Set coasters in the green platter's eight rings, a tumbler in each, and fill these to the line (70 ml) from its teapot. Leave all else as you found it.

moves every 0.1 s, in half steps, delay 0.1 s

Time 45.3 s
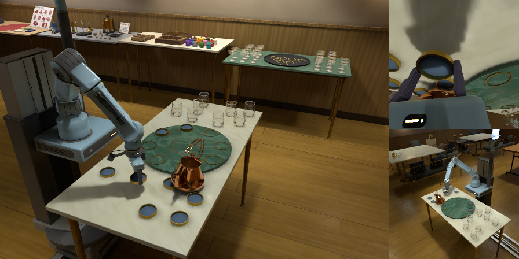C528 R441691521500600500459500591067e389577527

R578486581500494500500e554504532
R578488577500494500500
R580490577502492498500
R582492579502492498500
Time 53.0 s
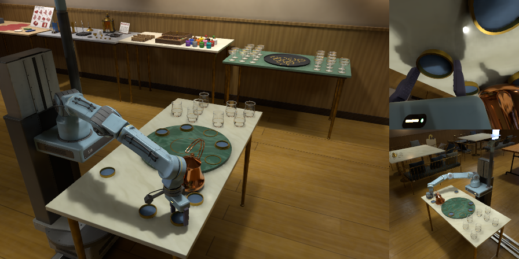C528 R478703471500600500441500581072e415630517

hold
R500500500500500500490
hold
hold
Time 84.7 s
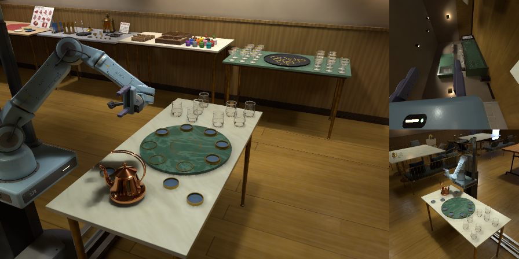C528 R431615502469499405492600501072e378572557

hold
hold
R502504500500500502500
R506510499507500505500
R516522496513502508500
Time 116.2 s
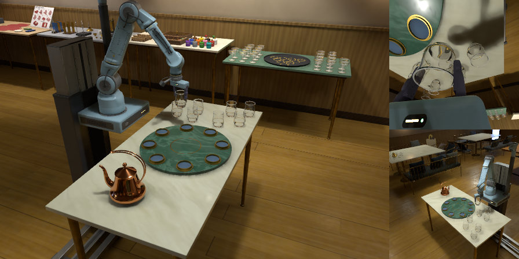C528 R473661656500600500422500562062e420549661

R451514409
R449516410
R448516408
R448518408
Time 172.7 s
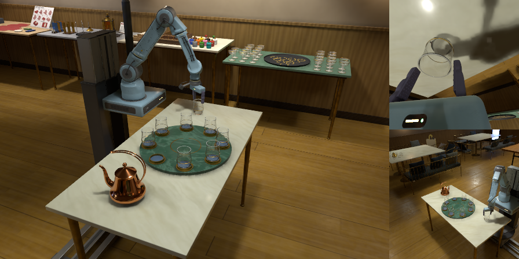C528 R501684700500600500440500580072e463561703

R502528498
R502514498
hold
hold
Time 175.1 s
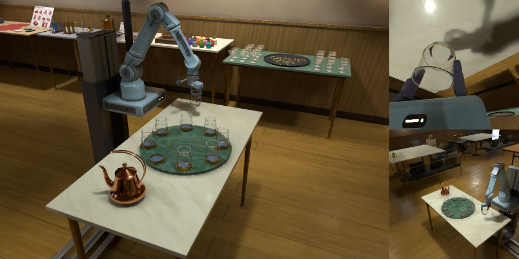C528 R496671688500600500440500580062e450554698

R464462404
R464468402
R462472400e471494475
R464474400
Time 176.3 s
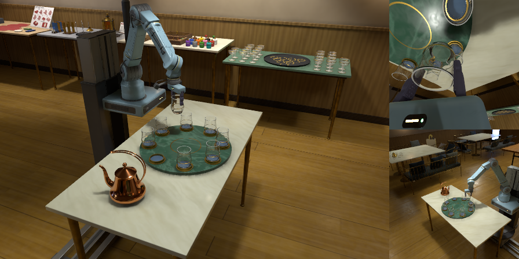C528 R471656625500600501440499580062e431555675

R466530401
R467530399
R467530399
R465530399
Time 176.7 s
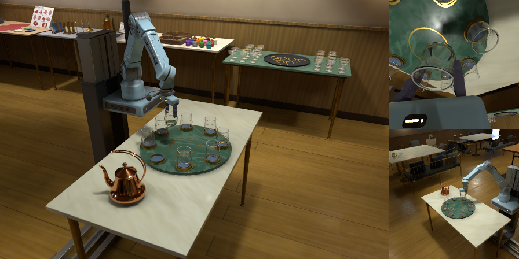C528 R464662603500600501440499580062e431564660

R466530401
R468530401
R468530403
R468528405
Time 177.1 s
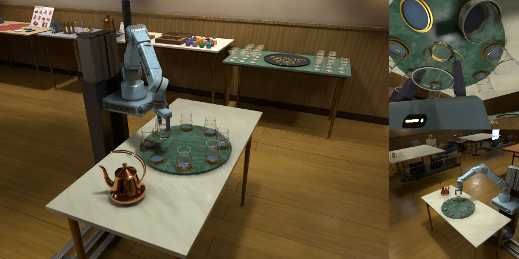C528 R457669581500600501440499580062e429576645

R472524421
R481518440
R490510465
hold
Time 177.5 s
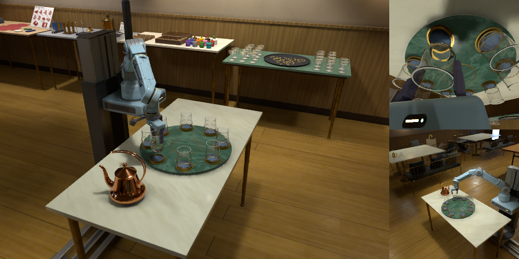C528 R451675564500600501440499580062e427590634

hold
hold
hold
R498516500
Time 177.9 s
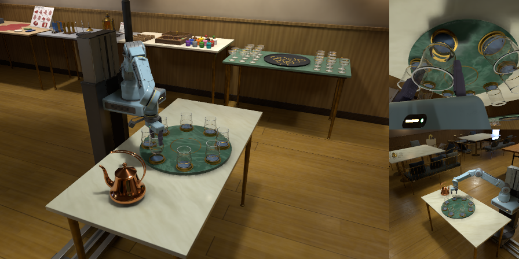C528 R450675562500600501440499580062e426592633

R496534500
R494542503
R496536502498500498500
R498528502
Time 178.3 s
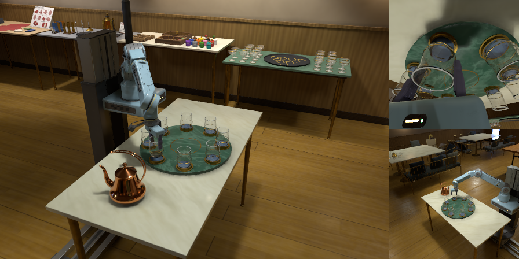C528 R449682563500600501440499580062e426595632

R500520500500500500510
R500508502
R498502502
hold
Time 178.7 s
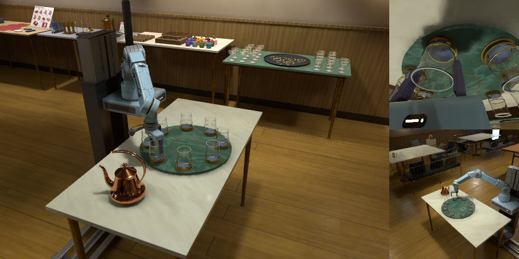C528 R449686563500600500440500580072e426596631

R500496500
R500474500
R500450500
R500422500
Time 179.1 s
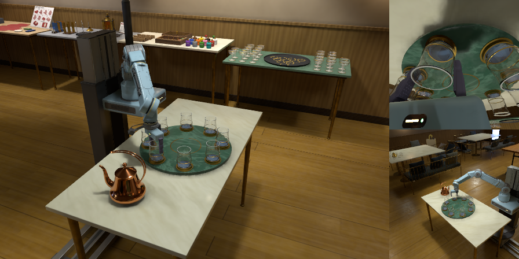C528 R449683563500600500440500580072e426594632

R500404500
R500394502
R500392500
R500396500
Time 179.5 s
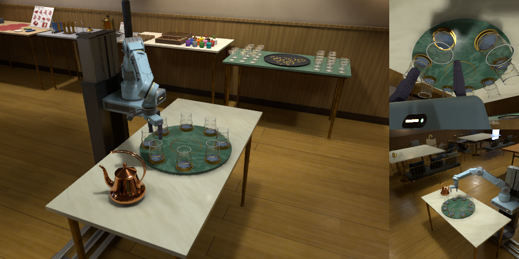C528 R449664563500600500440500580072e425586636

R500404500
R500424502
R500448500
R500476500
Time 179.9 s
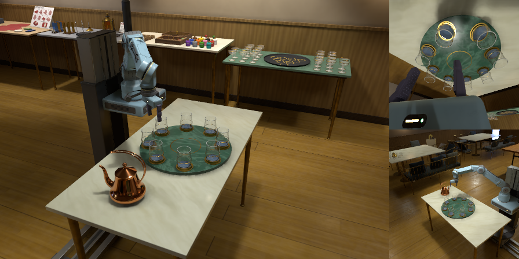C528 R449644563500600500440500580072e424581640

hold
R500500500
hold
B500499500
B500497500
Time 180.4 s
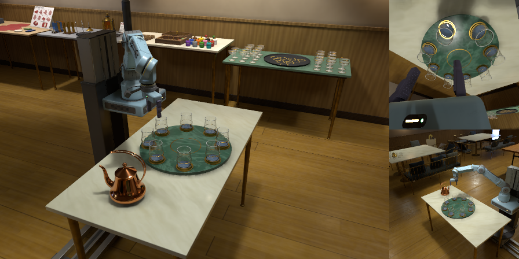C528 R449640563500600500440500580072e425580641

B500492500
B500487500
B500481500
B500476500
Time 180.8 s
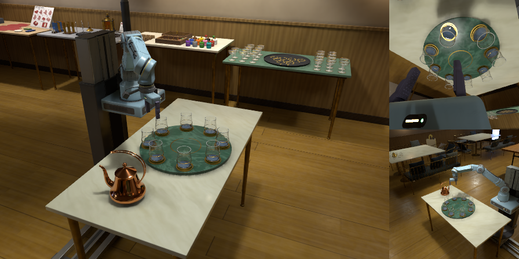C528 R447640560500600500440500580072e423580638

B500471500
B501466500
B501461500
B500456500
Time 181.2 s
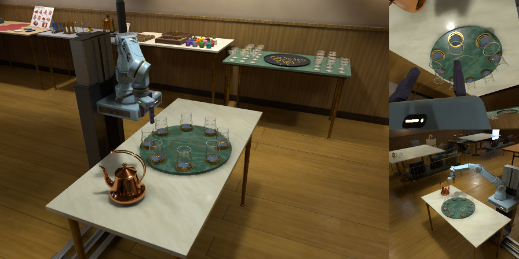C528 R442640545500600500440500580072e417580623

B500452500
B500449500
B500445500
B500442500
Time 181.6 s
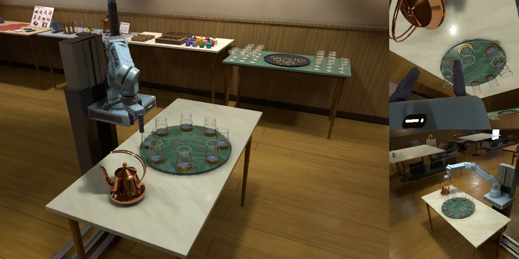C528 R434640528500600500440500580072e411580608

B500439500
B500436500
B500433500
B500431500
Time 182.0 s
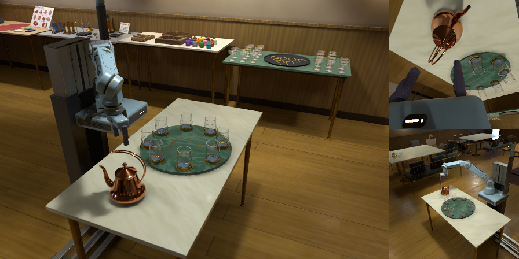C528 R423640503500600500440500580072e400580584

B500430500
B501428500
B501428500
B500427501
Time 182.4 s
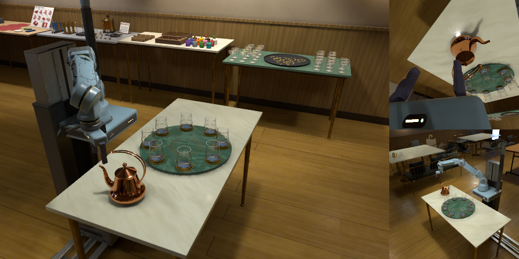C528 R411640475500600500440500580072e388581556

B500428500
B500428500
B500429500
B500431500
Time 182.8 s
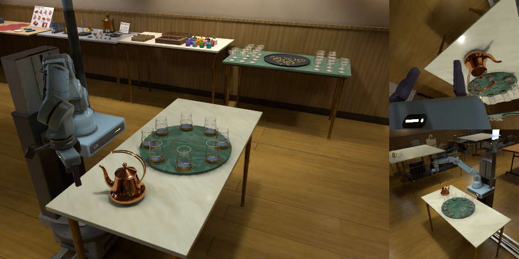C528 R399641446500600500440500580072e376580527

B500432500
B500434500
B500436500
B500440500
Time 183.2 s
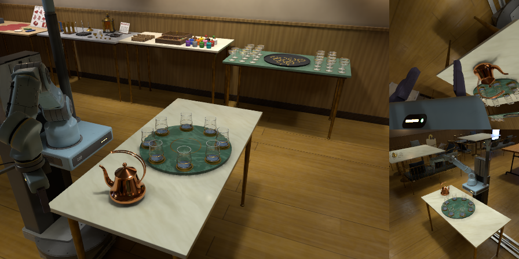C528 R387640419500600500440500580072e364580499

B500443500
B500447500
B500450500
B500455500
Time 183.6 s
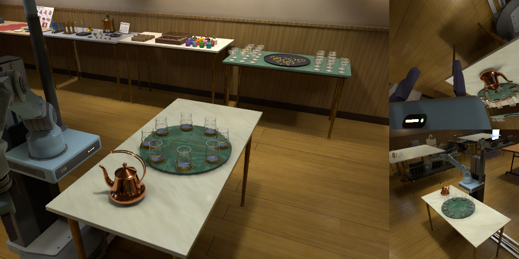C528 R378641397500600500440500580072e354580476

B500459500
B500464500
B500468501
B500474500
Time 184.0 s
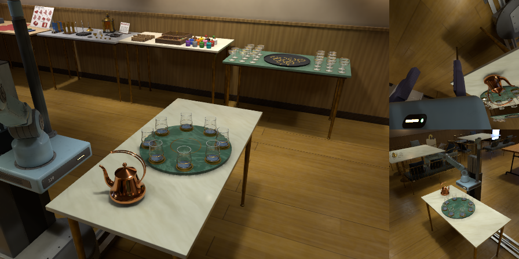C528 R371640381500600500440500580072e347580460

B500479500
B500484500
B500489500
hold
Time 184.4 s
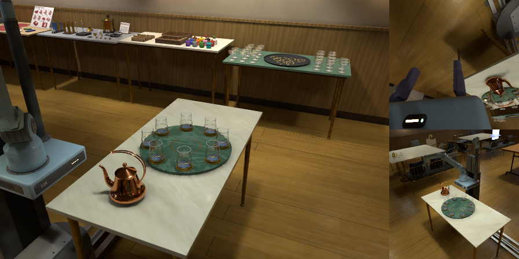C528 R368640373500600500440500580072e343580451

hold
hold
hold
hold
hold
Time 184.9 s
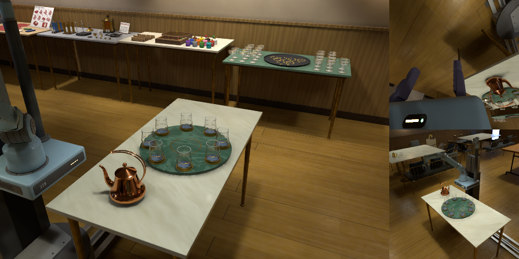C528 R367640373500600500440500580072e343580450

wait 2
R502502504502502500500
R507504505502506500500
R509506507504508500500
R511508511504510498500
R514510512506514497500
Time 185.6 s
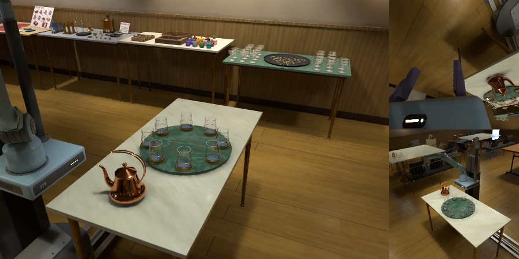C528 R369641374500600502443499582072e343581450

R516510516506516497500
R520512518508518499500
R521512522510520499500
R523514523510522499500
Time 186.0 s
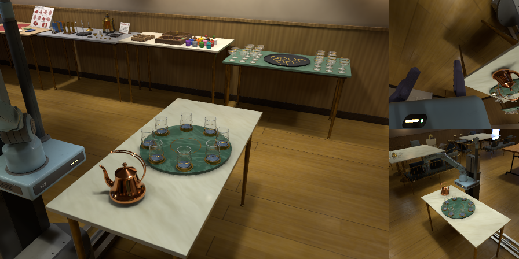C528 R372643377502600506453496588072e345581450

R525516525512526499500
R528516529514528500500
R530518531514530500500
R530516535514532500500e506500501
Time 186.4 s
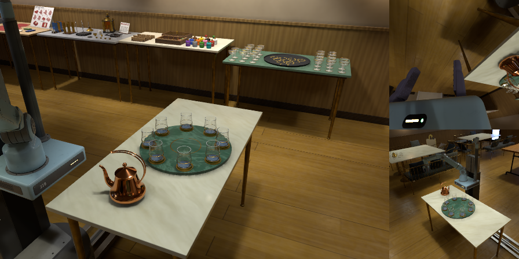C528 R378647382505599514471488595072e348581451

R533516536516534502500e506502501
R533518538519536504500e512504501
R535518542521536506500e516506502
R536518546521538507500e517504504
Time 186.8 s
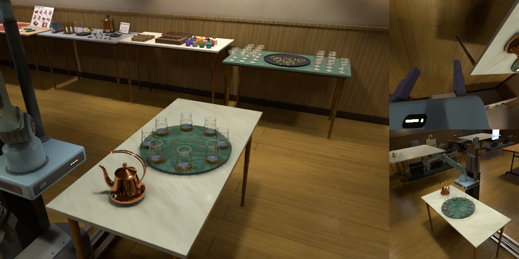C528 R384650390508597524496476597072e350582451

R536518546521540509500
R536516548523542509500
R536516550524542511500
R537516552526542515500e517506504
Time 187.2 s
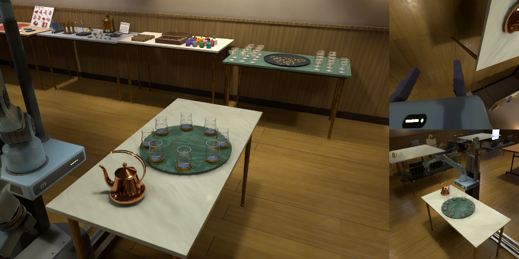C528 R392654400511592537526461588072e354583452

R537514554528544519500e514508502
R535514554529544521500e517506504
R537512556527542523500e521504506
R537512556529544525500e519504508
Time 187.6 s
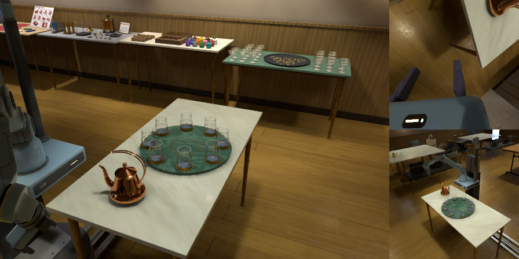C528 R400657412514585550558452566072e358584453

R535510556529544527500e519506506
R533508558530542529500e521506507
R533506558530540531500e521504507
R531506559532540534500e521506507
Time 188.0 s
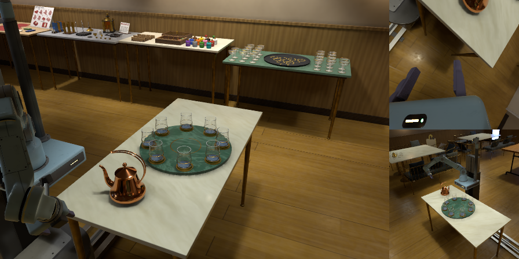C528 R408660424516576563584455532072e362585455

R531504557533540536500e521506507
R531504557533538538500e521508507
R529502557531536541500e519506508
R527502555531534541500e519504510
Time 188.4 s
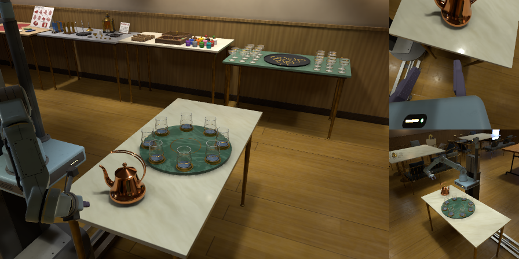C528 R415661437518564575597477496072e367586457

R525500555533534542500e521504509
R525500553532532544500e521506509
R524500551532530546500e519506510
R524498549532528544500e517506508
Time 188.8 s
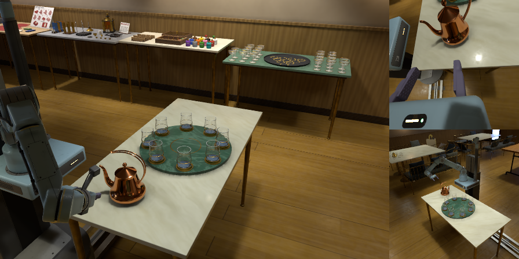C528 R421661449520551584594513470072e371587459

R522498548532526544500e517506508
R520496546530522547500e517506510
R520496544530520547500e517506510
R517496542530520545500e515504510
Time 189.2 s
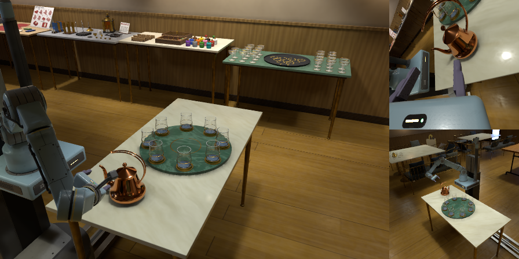C528 R425660459521538590576552460072e375588461

R517496540527518543500e515504510
R517496538525516543500e515504510
R517496536525514541500e515504510
R514496535525514541500e515504510
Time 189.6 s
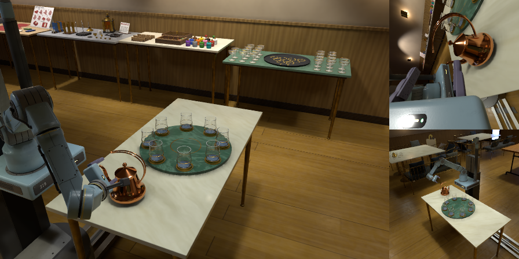C528 R429659468523526594548581466072e379589463

R512496531525512539500e513504508
R512496529525510537500e513504508
R511496527522508536500e511504509
R511496527520508534500e509502509
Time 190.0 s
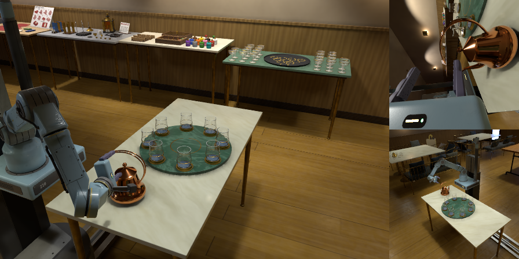C528 R432658475525516596519596479072e382589466

R509496525518508532500e509502509
R509496521518506530500e509502507
R508498517518504528500e509502505
R508498517515504524500e509502505
